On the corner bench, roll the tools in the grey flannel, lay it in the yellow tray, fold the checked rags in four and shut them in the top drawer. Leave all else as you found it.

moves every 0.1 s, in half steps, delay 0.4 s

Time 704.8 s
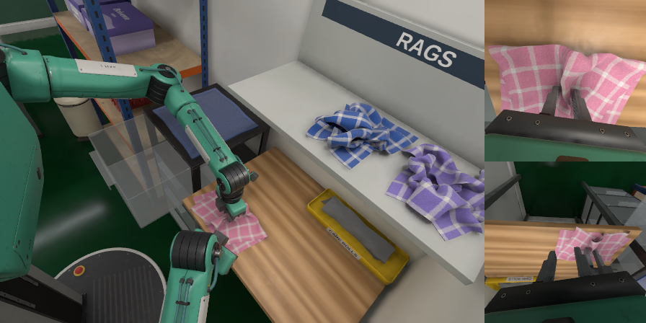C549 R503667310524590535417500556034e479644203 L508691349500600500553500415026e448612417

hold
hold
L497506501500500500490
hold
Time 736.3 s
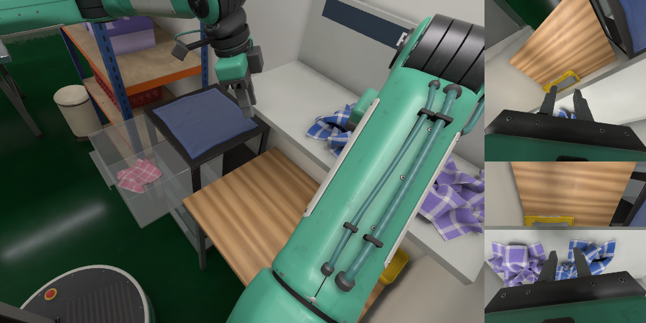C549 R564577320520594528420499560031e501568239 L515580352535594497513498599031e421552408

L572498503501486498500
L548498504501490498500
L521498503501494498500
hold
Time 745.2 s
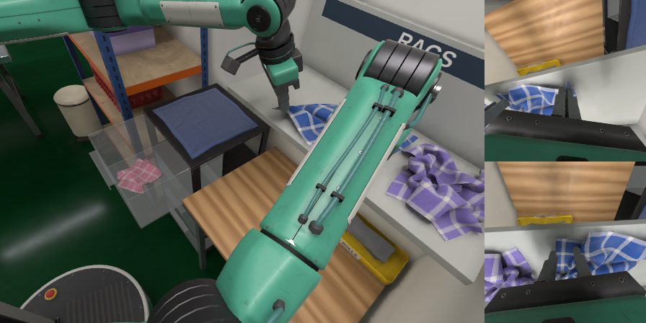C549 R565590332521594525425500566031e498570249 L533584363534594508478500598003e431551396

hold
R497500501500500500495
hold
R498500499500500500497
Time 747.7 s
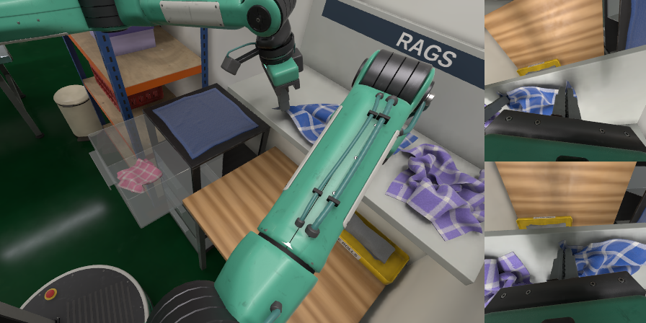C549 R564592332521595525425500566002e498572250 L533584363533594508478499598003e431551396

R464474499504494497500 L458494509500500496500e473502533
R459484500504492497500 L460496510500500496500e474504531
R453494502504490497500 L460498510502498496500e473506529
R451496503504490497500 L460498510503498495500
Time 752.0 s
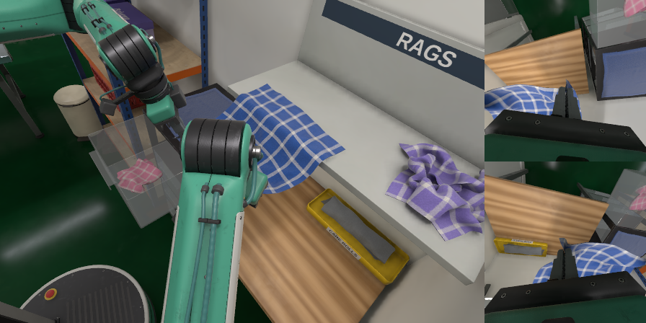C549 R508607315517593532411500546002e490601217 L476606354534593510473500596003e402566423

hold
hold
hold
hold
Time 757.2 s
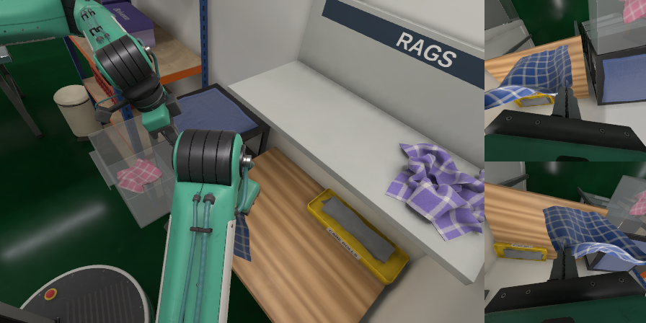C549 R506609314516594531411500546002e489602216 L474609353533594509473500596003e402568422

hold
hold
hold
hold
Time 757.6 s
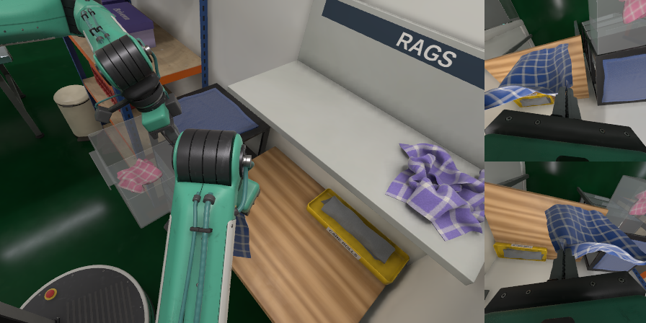C549 R506609314516594531411500546002e489602216 L474609353533594509473500596003e402568422

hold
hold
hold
R505508503 L503508504501498498500
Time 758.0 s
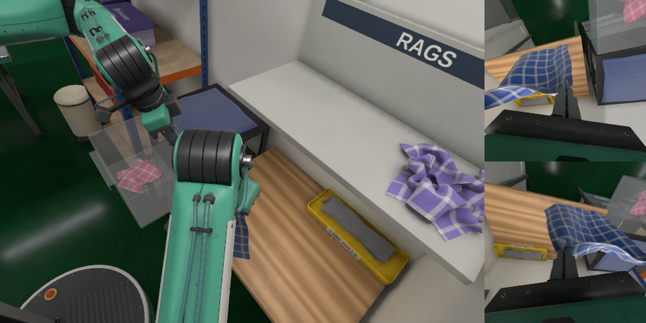C549 R506609314516594531411500546002e489602216 L474609353533594509473500596003e402568422

R513520505500502500500 L510520510501496498500
R522532510503504499500 L516532516501494498500
R526536514 L522538519501494498500e499512497
R528538515503504499500 L523540520499496497500
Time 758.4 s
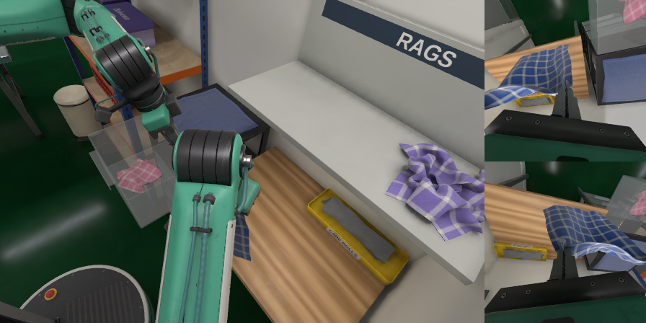C549 R506609314516594531411500546002e489602216 L474609353533594509473500596003e402568422

R527536517 L527536522500496496500
R528536520504502497500 L528536524
R530532523505500496500 L530532525503498495500
R532532524505500496500 L530532525503500495500
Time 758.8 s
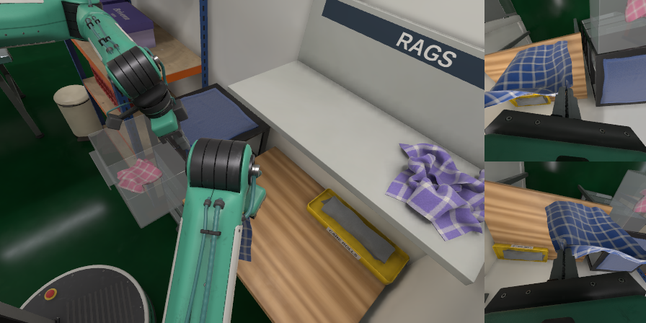C549 R510616316517594531412500547002e488604216 L477615356533594511469500595003e401571422

R532530524505500496500 L530530523502500492500
R530532525506500497500 L530532525501500494500
R530530525506500497500 L531532526503500495500
R531530526506500497500 L531530526503500495500
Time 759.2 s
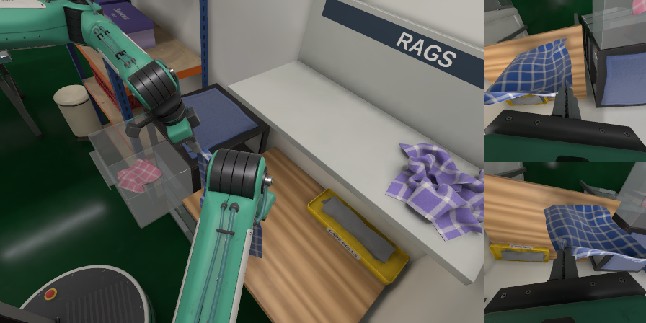C549 R517623320518593533413500549002e487607218 L484623361535593512468500595003e400574422

R532530524505500496500 L530530523501500494500
R530532525505500496500 L530532525501500494500e503510495
R530532525505500496500 L530532525501500494500
R530532525505500498500 L530530525503500495500
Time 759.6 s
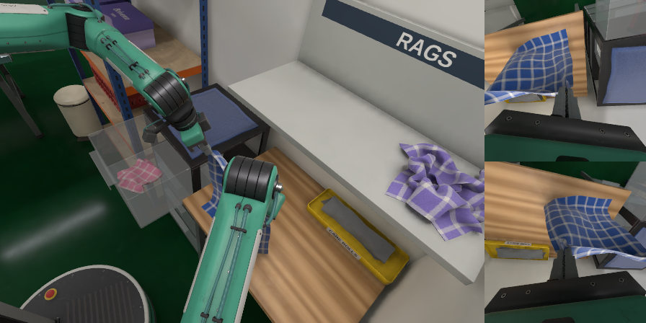C549 R524630326520591536413500549002e486608221 L491630367539591514468500595003e400577421

R530532525505500498500 L528534524503500495500
R529532523505500496500 L528534524
R529534523505500496500 L528534524500500496500
R528534524 L528532524501500494500
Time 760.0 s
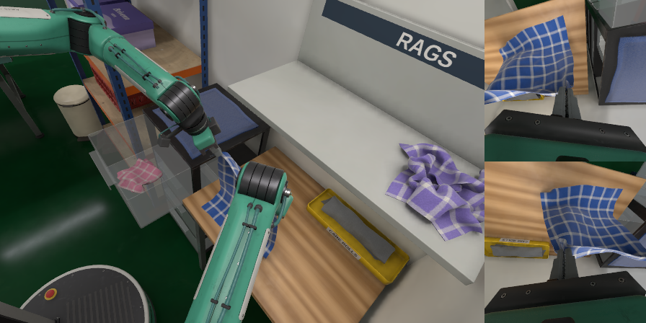C549 R531638331522589539413500549002e485610225 L497637372542589514468500595003e400580420

R528534524504500497500 L526534523501500494500
R527532526504500497500 L526536523503500495500
R526534523505500496500 L528534524503500495500e515512485
R526534523506500497500 L528534524
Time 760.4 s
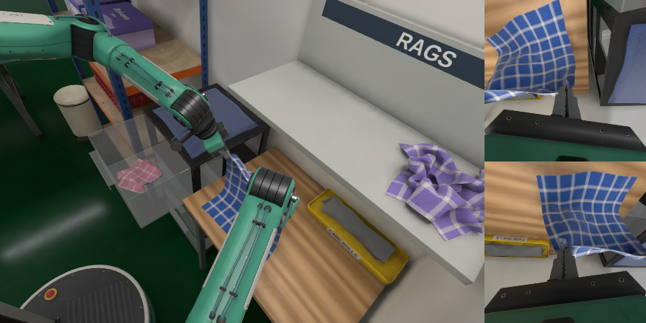C549 R537645337523588542413500548002e484611231 L504644377545588515468500595003e401583418

R527534522 L526532523500500496500
R522524519 L520526518500500496500
R514516512502502496500 L514516512502500496500
L506506506
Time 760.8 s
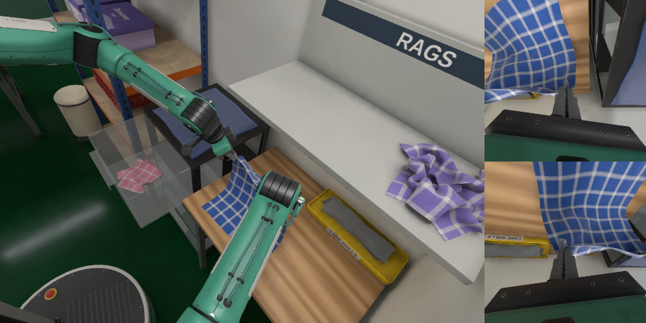C549 R543652342524587544412500548002e483611237 L509651382547586516468500595003e402587416

R499500497
R499496497
hold
hold
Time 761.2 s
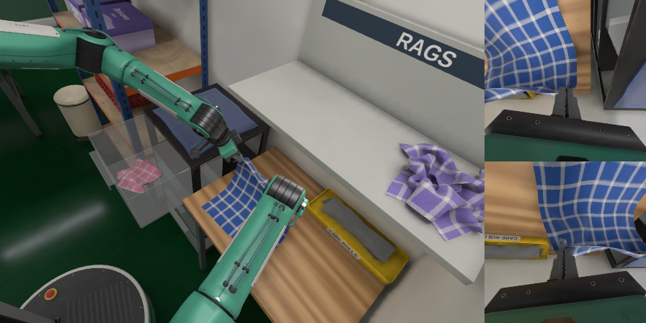C549 R548659347526585546413500549002e482611243 L515658387550585517468500595003e404589414

hold
hold
hold
R501508494499500502500 L497506489499498502500
R504520489496500503500 L495518479
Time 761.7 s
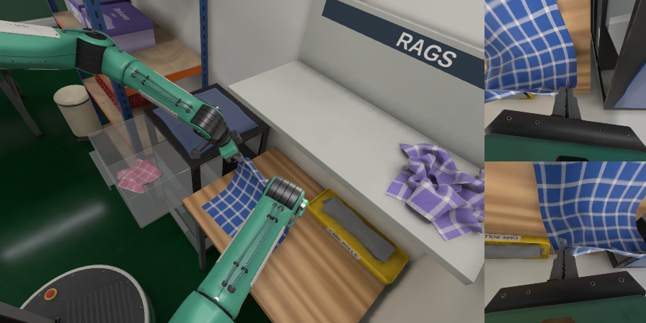C549 R548659347526585546413501549002e482612243 L515659387550585517468500595003e404589413

R501528482495498504500 L491528470498496504500
R493528476494498503500 L485528465499496506500
R484522466494500503500 L477522458498496508500
R476516460494500503500e501506473 L472514455498496508500e509508487
R473518458494500503500 L468514455497496505500e506508489
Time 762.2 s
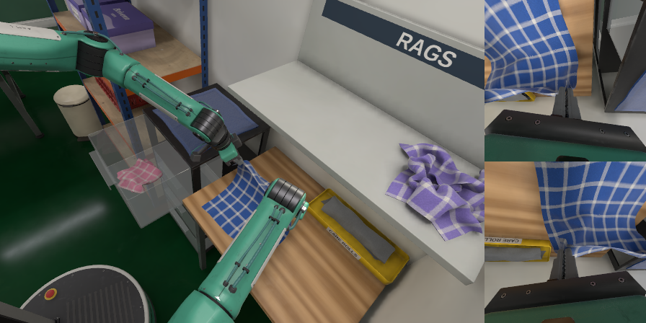C549 R549662345525586545413500549002e482611244 L515661385549586517467500594003e405590412

R473520462494500503500 L468516455497496505500e507512488
R474524463493500505500 L468522458497496505500
R474526465494500503500 L469524460497496505500
R475526466494500503500 L471526461497496505500
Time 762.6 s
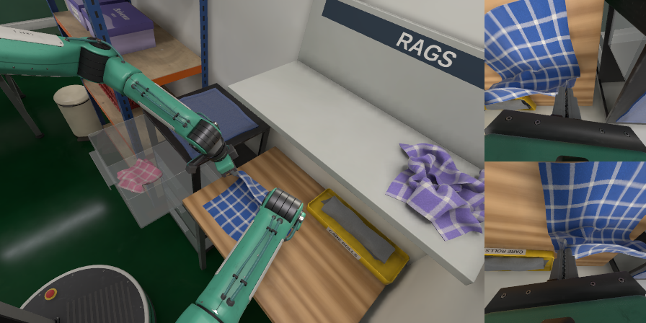C549 R546667339523588541413500549002e481613239 L510666376544588517464500593003e406593410

R474528468494500503500 L471526461499496506500
R478530470494500503500 L472530464499496506500
R477534471494500503500 L474534468497496505500
R478536474493500505500 L475540470496496507500e506518481
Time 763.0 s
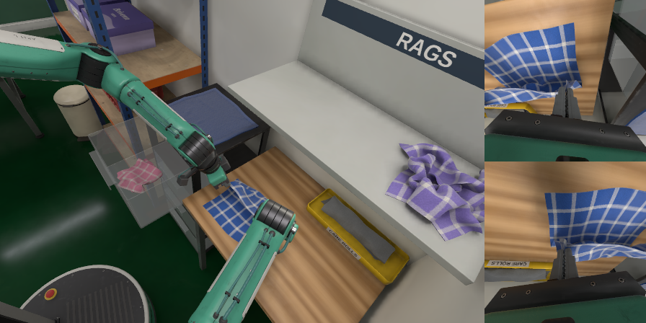C549 R541672331521591537413500549002e480616233 L504671368540590516461500592003e406596408

R481536476493500505500 L477540471496496507500
R483538477494500503500 L477540471496496507500
R483540477496500503500 L478540474497496505500
R485530482497500501500 L483532481
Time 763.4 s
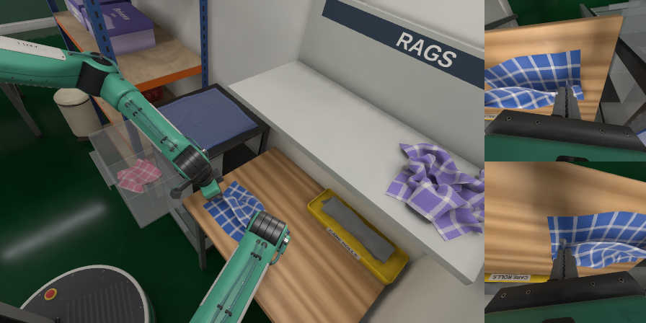C549 R536680325518593532413500549002e478619228 L499678361536592516459500591003e406601405

R491518488 L487522486
R494508494 L491510491
hold
L498498499
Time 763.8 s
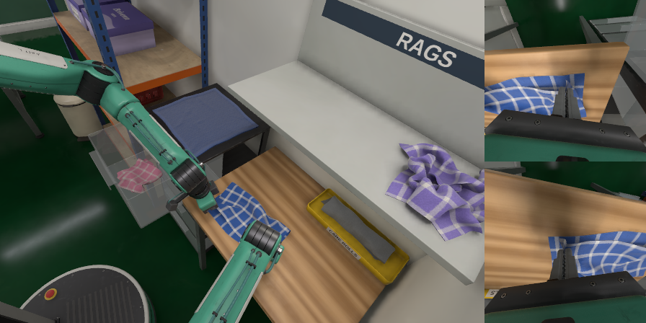C549 R533688321516594529413500549002e476621227 L495687355531594515456500590003e407605401

hold
hold
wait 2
L500498500
hold
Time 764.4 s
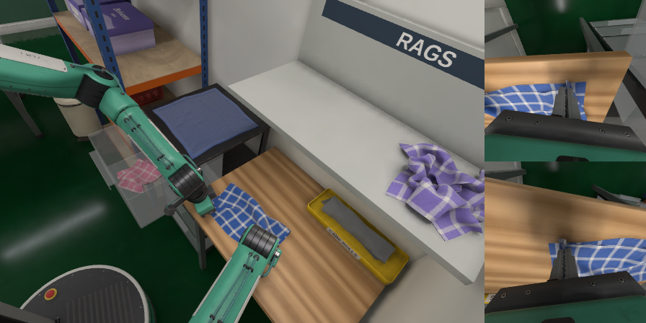C549 R532690320516595528413500549002e475622226 L494689354531594515456500590003e406607399

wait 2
R495500497 L493498496
R493500496 L487500491
R492502493 L483502489
R494502494500500500514 L485502490500500500513
R497500494 L489502496
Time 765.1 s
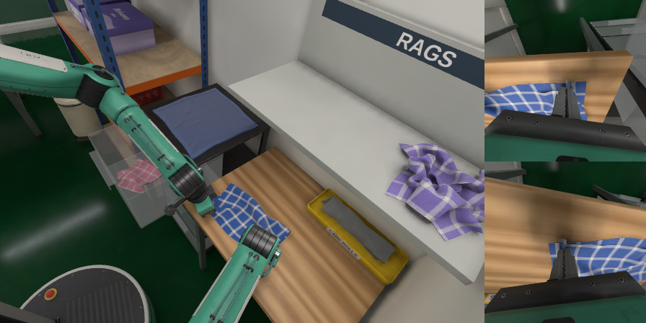C549 R532690320516595528413500549002e475622226 L494689354531594515456500590003e406607399

R502498496500500500522 L492500502500500500520
R507496495 L493496508
R507492495 L493492508
R506478494 L496478507e503484511
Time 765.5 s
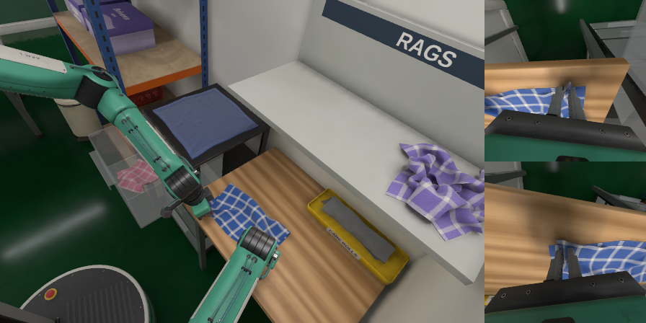C549 R531690319516595528413500549017e474623225 L491690352531594515456500590016e405608399

R501462494 L501462503500500500504
R498448487503500499500 L514452496498494504500
R495444479504502497500 L529454489497488505503
R493446467506504497500 L547462480495482509500
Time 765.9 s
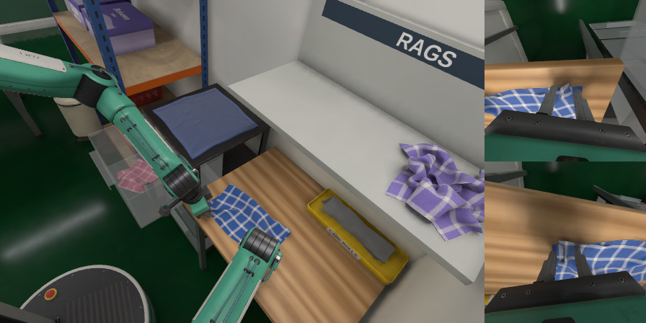C549 R533690317516595528413500549032e475622224 L490689353531594515456500590032e404608400

R493450458507506495500 L556470476494478511503
R492452452507506495500 L562478474494476511500
R491454454509506496500e497488439 L562484474495476509503
R491462463506506497500 L564490475497478505500
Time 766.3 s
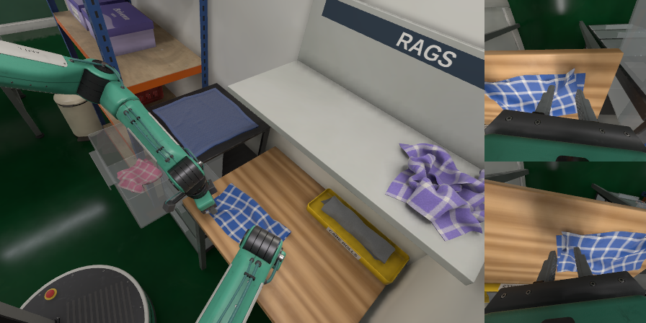C549 R533679315517594530413500550032e476620219 L494680352528595515451501587039e408604401

R494472474504504497500 L562498479496480503500
R495484488 L550502484496484503500
L535502490497490501500
L516500495
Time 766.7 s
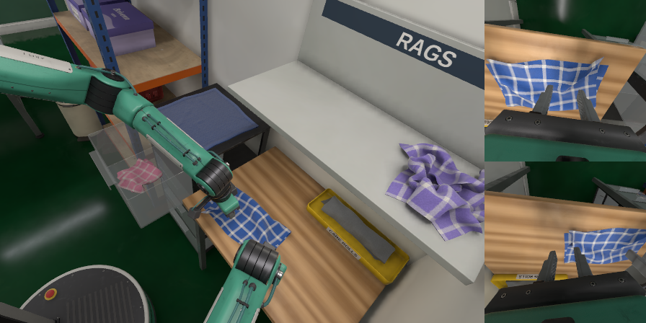C549 R532670305522591534416500554032e475619206 L508676347518597515437500578045e419603389

L503498499501498498500
L497498501
L497498501500500500500
hold
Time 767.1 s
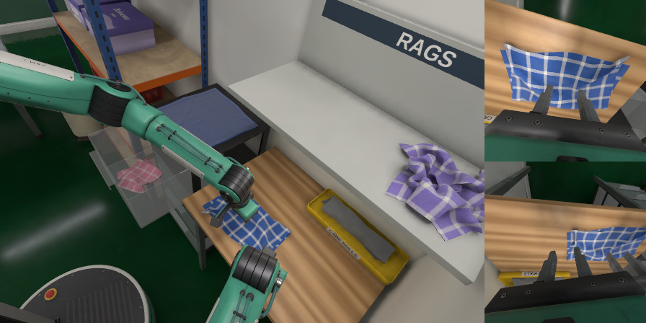C549 R531668302523591535416500555032e474618201 L518677344515598514430500571045e427602376

hold
hold
hold
hold
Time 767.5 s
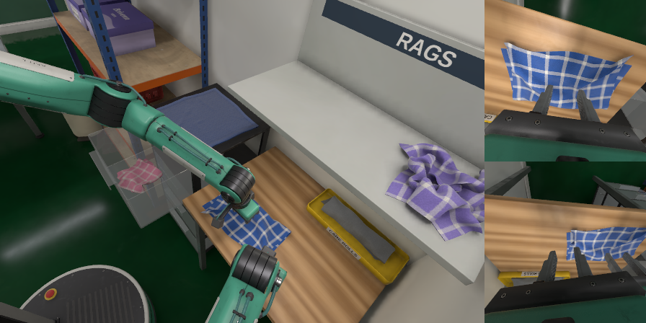C549 R531667303523591535416500555032e474618201 L518677344515598515429500571045e428602375

L496498503
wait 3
L504518505497500501500
L513538509495500504500e516502463
L513546509495500504500e519502453
R499498502 L512538507495500504500e515504451
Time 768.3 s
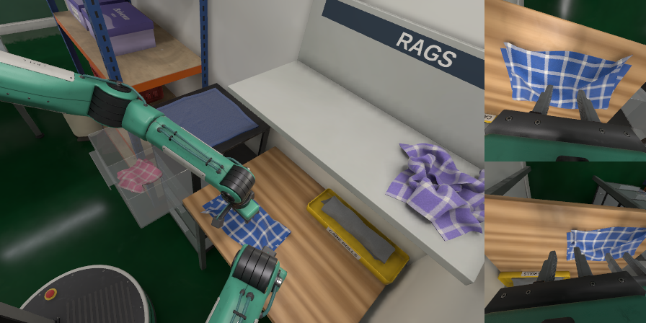C549 R531667303523591535416500555032e474618201 L518677344515598515430500571045e428602375

L505534503e511506456
L504528502
L501520503
L496516503
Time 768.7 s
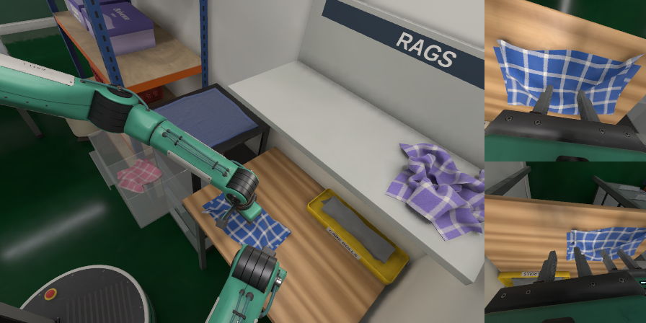C549 R531668303523591535416500555032e474618201 L520684345512598512429500571045e430602370

L495508502
L496502500
hold
hold
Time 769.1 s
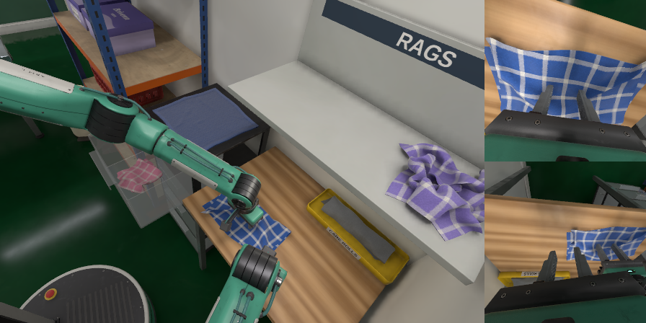C549 R531667303523591535416500555032e474618201 L522690346511599511429500571045e431604363

L496502500500500500492
hold
hold
L496502500500500500497
hold
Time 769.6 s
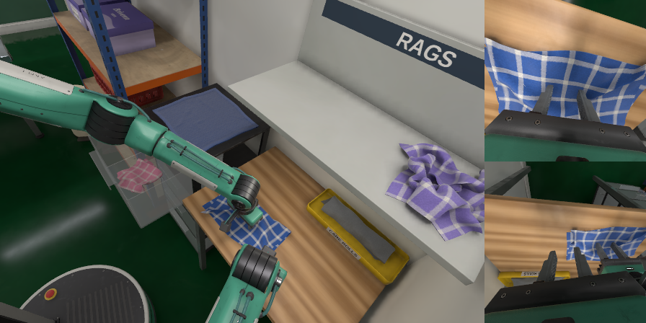C549 R531667303523591535416500555032e474618201 L522691346511599511429500571045e431604363

hold
L495502502500500500493
hold
hold
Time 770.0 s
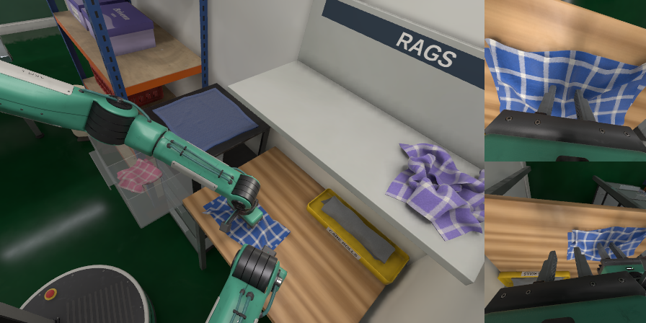C549 R531667303523591535416500555032e474618201 L522691346511599511429500571035e431604362

hold
L496502500500500500490
hold
hold
hold
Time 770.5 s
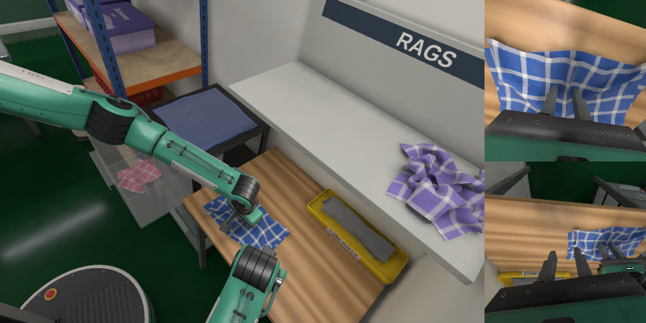C549 R531667303523591535416500555032e474618201 L522691346511599511430500571028e431604363

L495502502500500500492
hold
L495502502500500500497
hold
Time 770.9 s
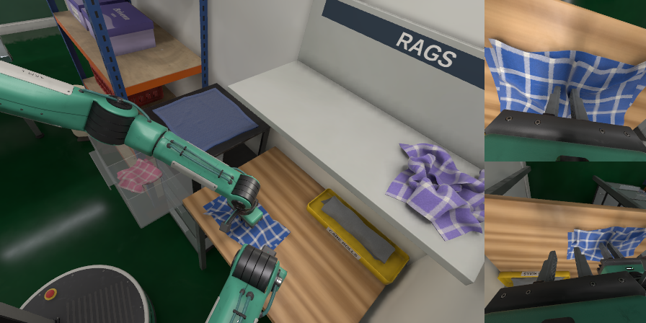C549 R531667303523591535416500555032e474618201 L522691346511599511430500571019e431604362

L496502503500500500495
hold
hold
hold
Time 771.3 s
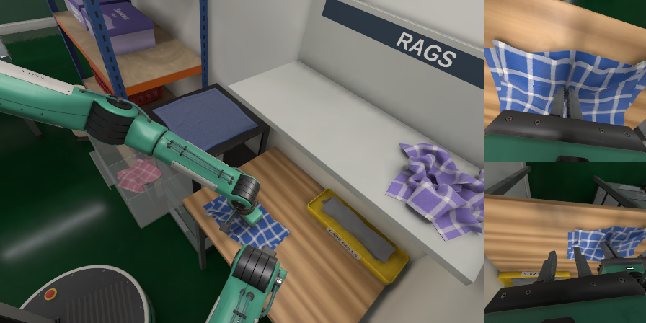C549 R531667303523591535416500555032e474618201 L522691346511599511430500571007e431604363

hold
hold
L496500500500500500514
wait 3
L496502503500500500516
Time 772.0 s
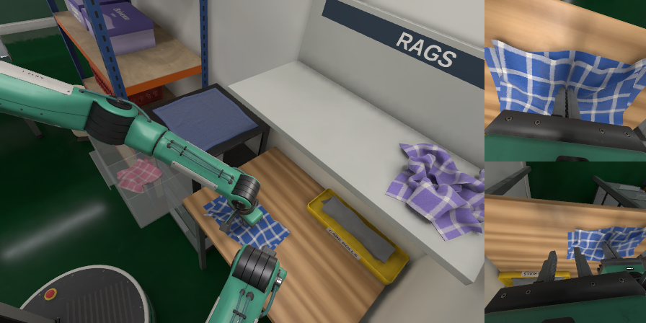C549 R531667303523591535416500555032e474618201 L522691346511599511430500571002e431604362

hold
hold
hold
L496500500500500500516
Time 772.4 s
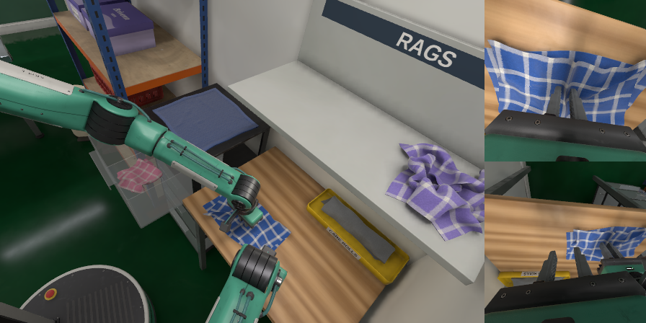C549 R531667303523591535416500555032e474618201 L522691346511599511430500571016e431604362

hold
hold
hold
L497504501499498502500
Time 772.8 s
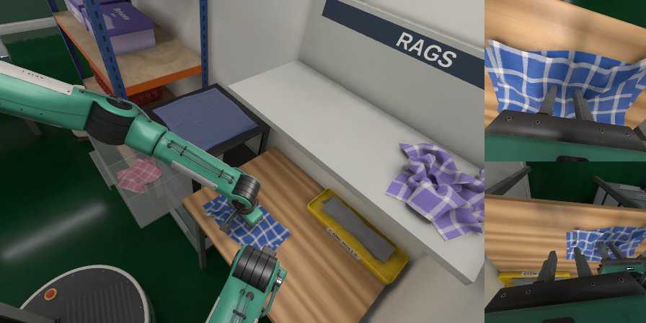C549 R531667303523591535416500555032e474618201 L522691346511599511430500571041e431604362

L496508500493498508500
L496510500491500509500
L494510499
hold
hold
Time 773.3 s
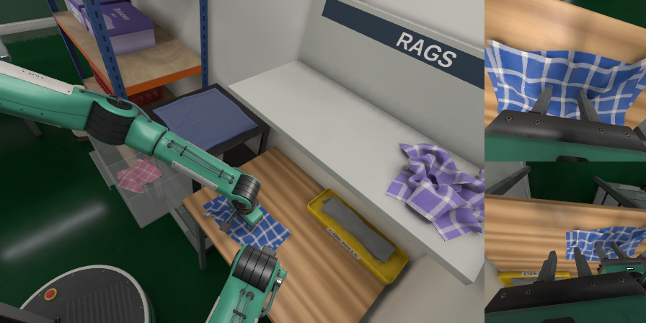C549 R531667303523591535416500555032e474618201 L522691346511599511430500571047e431604362

hold
L493510501499500502493
hold
hold
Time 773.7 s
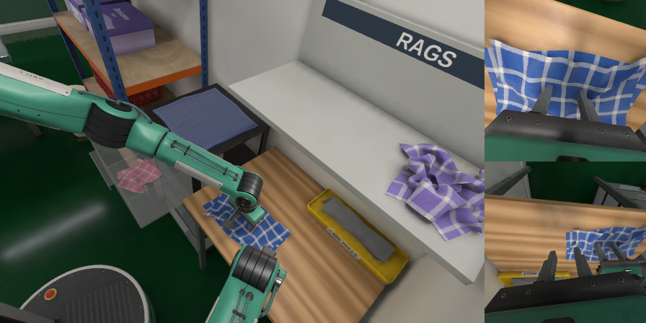C549 R531667303523591535416500555032e474618201 L522692346507600506430500571047e433603359

L494510499500500500504
hold
L493510501500500500509
hold
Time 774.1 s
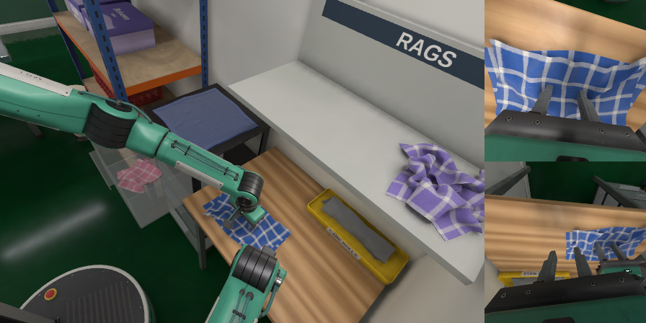C549 R531667303523591535416500555032e474618201 L522692346506600506430500571047e433603358

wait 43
L493510501500500500490
hold
L493510501500500500493
hold
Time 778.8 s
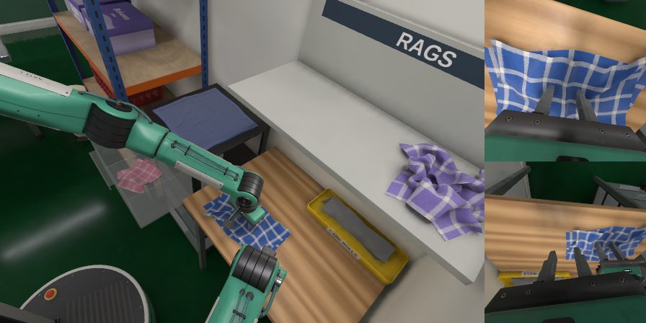C549 R531667303523591535416500555032e474618201 L522692345506600506430500571041e433603358

L494510503500498500497
hold
L492510502500500500493
hold
